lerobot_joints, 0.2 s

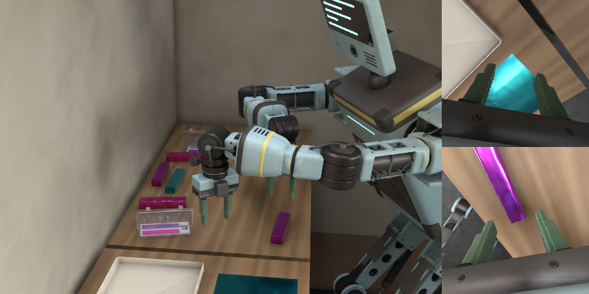R joints 116 17 -87 110 -91 94 43, 406 -14 110, -1 -2 -100, 77 -64 1, 55. L joints 122 17 -86 53 89 -96 -44, 657 165 158, -1 1 -100, -99 -17 1, 55. Torso joints 385. Base. Camera 1060 1621 950, -26 -89 -37, -96 28 0
{"right_j1.pos": 115.5, "right_j2.pos": 16.6, "right_j3.pos": -86.5, "right_j4.pos": 109.9, "right_j5.pos": -91.4, "right_j6.pos": 94.3, "right_j7.pos": 42.9, "right_grip.pos": 50, "left_j1.pos": 121.8, "left_j2.pos": 17.0, "left_j3.pos": -86.1, "left_j4.pos": 53.1, "left_j5.pos": 89.4, "left_j6.pos": -96.4, "left_j7.pos": -43.9, "left_grip.pos": 50, "t1.pos": 385.0, "forward.pos": 0.0, "left.pos": 0.0, "turn_left.pos": 0.0}

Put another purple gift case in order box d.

{"right_j1.pos": 113.0, "right_j2.pos": 12.0, "right_j3.pos": -88.9, "right_j4.pos": 104.2, "right_j5.pos": -95.2, "right_j6.pos": 91.7, "right_j7.pos": 34.7, "right_grip.pos": 50, "left_j1.pos": 121.8, "left_j2.pos": 17.0, "left_j3.pos": -86.0, "left_j4.pos": 53.2, "left_j5.pos": 89.4, "left_j6.pos": -96.4, "left_j7.pos": -43.8, "left_grip.pos": 50, "t1.pos": 385.0, "forward.pos": 0.0, "left.pos": 0.0, "turn_left.pos": 0.0}
